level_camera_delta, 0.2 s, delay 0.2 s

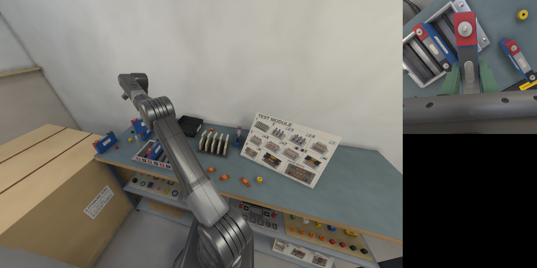R -354 438 714, -12 99 -12, -70 0 71, 26. Base. Head 17 38. Camera 684, 0 62 79, 100 0 0

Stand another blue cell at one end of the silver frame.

R480553447500446501485 B500500500 E499500
